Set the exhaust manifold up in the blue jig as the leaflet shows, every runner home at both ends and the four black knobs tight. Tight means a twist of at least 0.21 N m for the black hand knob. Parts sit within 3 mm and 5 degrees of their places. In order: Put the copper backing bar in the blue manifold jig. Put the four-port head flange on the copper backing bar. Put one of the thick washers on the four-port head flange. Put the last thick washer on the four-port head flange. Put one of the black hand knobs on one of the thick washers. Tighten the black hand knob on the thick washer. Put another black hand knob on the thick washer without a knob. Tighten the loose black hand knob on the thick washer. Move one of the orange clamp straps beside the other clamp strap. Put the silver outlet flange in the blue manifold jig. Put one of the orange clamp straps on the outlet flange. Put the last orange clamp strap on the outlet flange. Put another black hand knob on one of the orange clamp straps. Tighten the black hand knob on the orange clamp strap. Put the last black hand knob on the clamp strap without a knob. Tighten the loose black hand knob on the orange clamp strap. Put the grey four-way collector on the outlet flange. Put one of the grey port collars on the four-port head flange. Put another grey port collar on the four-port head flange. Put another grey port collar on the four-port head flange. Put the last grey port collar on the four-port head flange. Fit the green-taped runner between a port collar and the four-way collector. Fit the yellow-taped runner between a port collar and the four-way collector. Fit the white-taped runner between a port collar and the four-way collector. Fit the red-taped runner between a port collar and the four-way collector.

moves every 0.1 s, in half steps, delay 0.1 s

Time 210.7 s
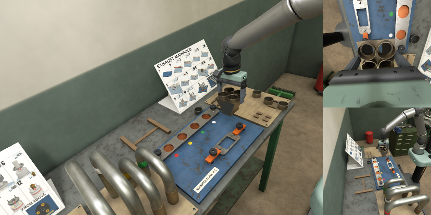C535 R557628429501600495432504573093e608523375

R468526410497500498500
R468534413
R471540419497500501500
R478538435
R486532455
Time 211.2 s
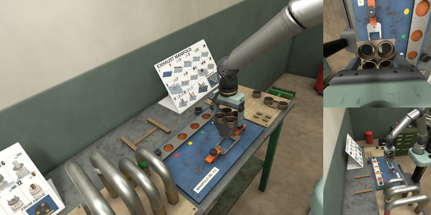C535 R548637406501600493432506573093e605522368

R494526477498500499500
R498520492
R499510502
hold
R500496500
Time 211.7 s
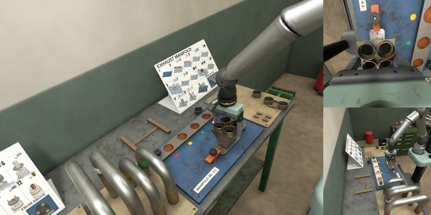C535 R547643401502600492432507573093e601524368

hold
R500498500
R500502500
R498504499
R498502503
R500500507502500501500
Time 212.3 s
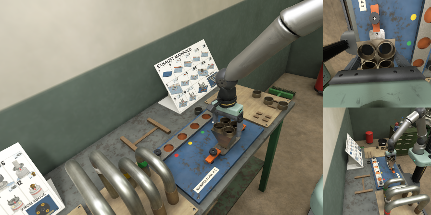C535 R546644401502600492432507573093e600524368

R502504501508500503500
R503506492514500504500
R501508491512500503500
R500510496
R499506497
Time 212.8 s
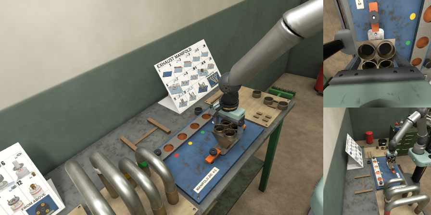C535 R547647401499600500432499573093e600523366

hold
hold
hold
R500502500500500500514
R500502500500500500511
hold
